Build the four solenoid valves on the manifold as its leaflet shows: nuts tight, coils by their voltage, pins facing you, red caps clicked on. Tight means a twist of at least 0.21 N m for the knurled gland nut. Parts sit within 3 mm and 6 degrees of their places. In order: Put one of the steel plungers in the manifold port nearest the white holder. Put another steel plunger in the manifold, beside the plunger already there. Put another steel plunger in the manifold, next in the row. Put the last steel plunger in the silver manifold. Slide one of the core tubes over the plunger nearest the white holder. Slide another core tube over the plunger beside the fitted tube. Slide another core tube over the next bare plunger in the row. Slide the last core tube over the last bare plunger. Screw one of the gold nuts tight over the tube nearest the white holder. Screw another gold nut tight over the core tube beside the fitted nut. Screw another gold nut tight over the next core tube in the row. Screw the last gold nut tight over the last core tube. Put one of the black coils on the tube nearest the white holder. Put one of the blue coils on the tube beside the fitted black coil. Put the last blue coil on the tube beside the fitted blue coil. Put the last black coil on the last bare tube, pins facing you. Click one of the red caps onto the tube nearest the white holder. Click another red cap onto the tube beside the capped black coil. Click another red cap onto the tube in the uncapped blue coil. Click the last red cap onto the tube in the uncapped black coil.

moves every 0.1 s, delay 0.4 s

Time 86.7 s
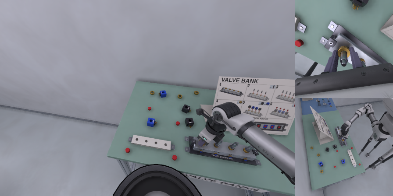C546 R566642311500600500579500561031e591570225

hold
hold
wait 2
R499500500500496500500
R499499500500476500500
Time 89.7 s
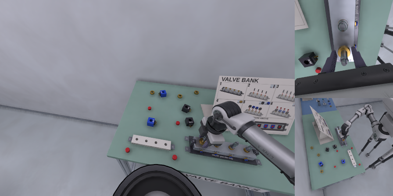C546 R566641311500600500512500401040e591571225

R500500500500500500500
hold
R500500500500504500500
R500500500500524500500
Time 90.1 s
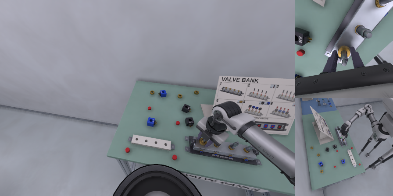C546 R566641311500600500560500420031e591571225

R500500500500545500500e500501501
R500500500500556500500
R500500500500558500500
R500500500500559500500e500500501
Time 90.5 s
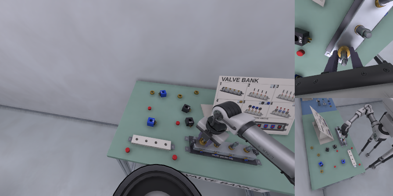C546 R566641311500600500558500419031e591571225

R500500500500559500500
R500500500500558500500
R500500500500558500500
R500500500500558500500e500501501
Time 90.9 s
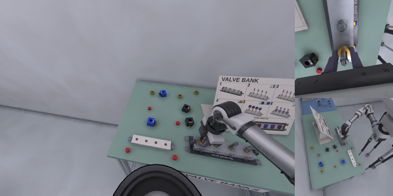C546 R566641311500600500488500401031e591571225

R500500500500559500500
R500500501500559500500
R500500501500558500500
R500500501500558500500e500500501
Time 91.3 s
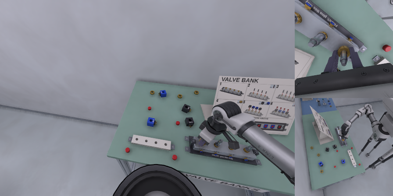C546 R566642311500600500417500444031e591571225

R500500500500559500500
R500500500500559500500
R501500500500558500500e500501500
R501500501500558499500
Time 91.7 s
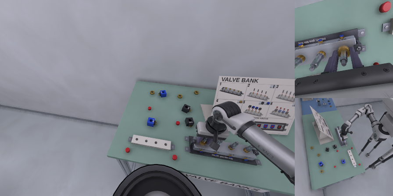C546 R566642311500600500403500526031e591570226

R501500501500559499500
R501500500500559500500
R501500500500558500500e500501499
R501500500500558499500
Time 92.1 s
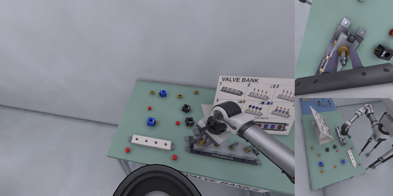C546 R566642311500600500457500590031e591570225

R501500500500555499500
R501500500500535500500
R501500500500513500500
hold
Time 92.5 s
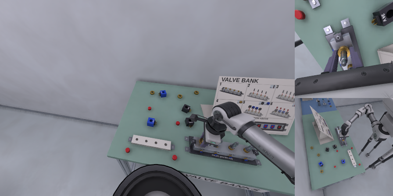C546 R566642311500600500540500592031e591570225

hold
R501500500500500500510
R501500500500500500509
hold
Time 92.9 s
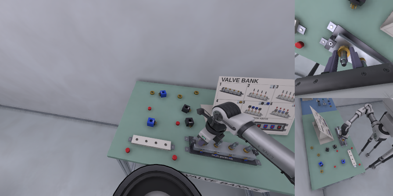C546 R566642311500600500580500559031e591570225

hold
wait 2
R499500500500496500500
R499499500500476500500
R500499500500454500500
